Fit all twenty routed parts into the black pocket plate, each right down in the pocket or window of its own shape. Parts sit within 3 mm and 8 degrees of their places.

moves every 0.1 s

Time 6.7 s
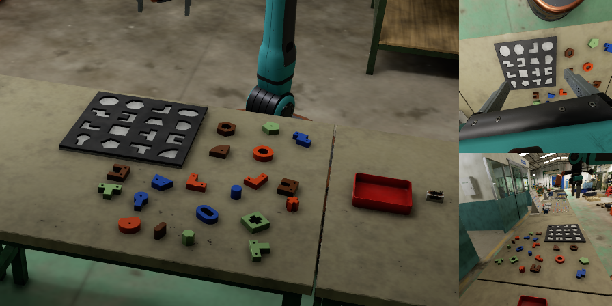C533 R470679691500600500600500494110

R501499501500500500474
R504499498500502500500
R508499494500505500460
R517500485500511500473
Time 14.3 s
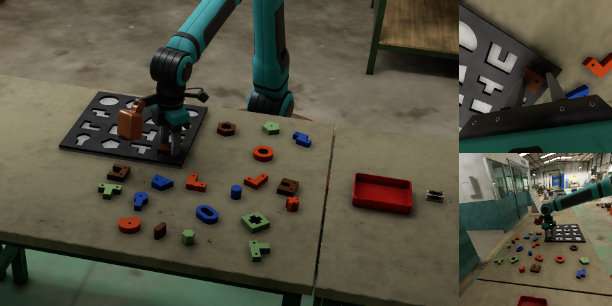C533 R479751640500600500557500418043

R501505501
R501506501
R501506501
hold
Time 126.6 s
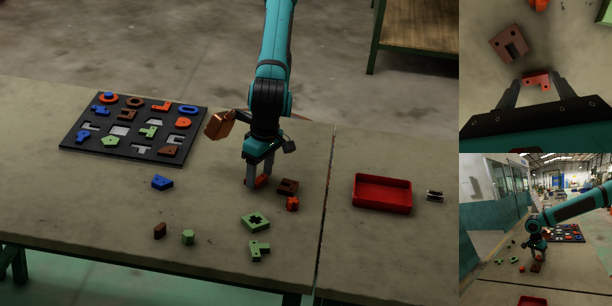C533 R536755618499600501442500418066

hold
hold
R500499501500500500460
R500499501500500500460
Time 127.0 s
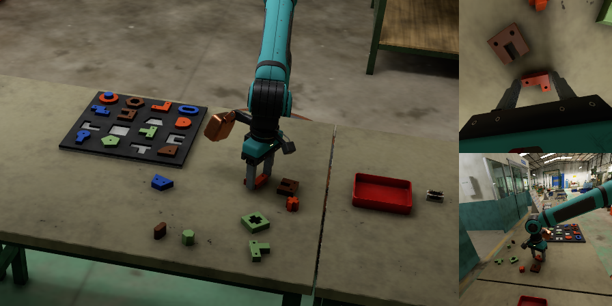C533 R536755618499600500442500418053

R500499501500500500460
R500499501500500500490
R501496501500500500490
R501490501500500500490
R496480503499501500500
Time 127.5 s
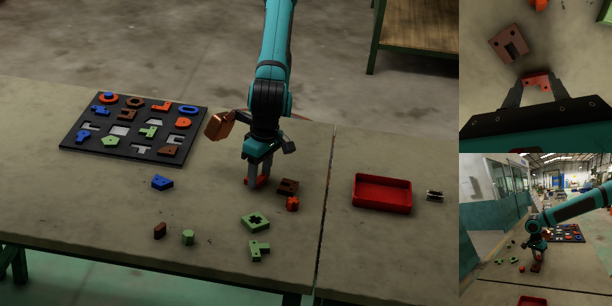C533 R536755618499600501442500418051

R487471506499504500500
R472467512500508500500
R457470519500512500500
R445477524500515500500
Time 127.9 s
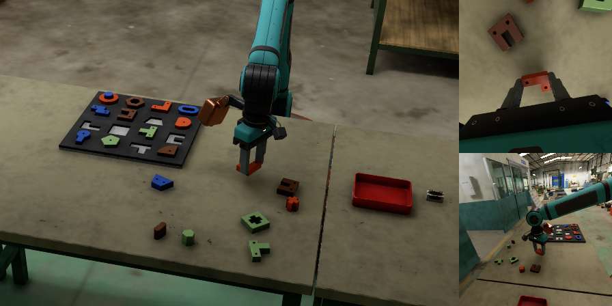C533 R529746621500600500437500423051

R438484528500517500500
R435490529500519500500
R434495529500519500500
R433497530500519500500
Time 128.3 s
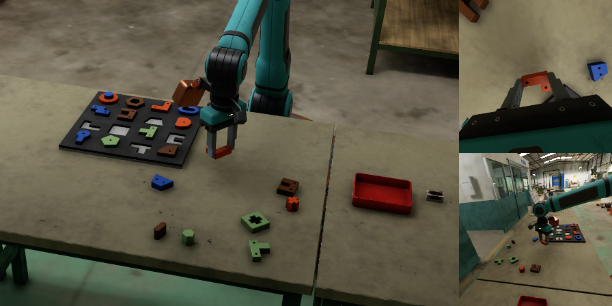C533 R509742629500600500423500437051

R433498530500519501500
R433499529501519501500
R433499529501520501500
R433499529501520501500
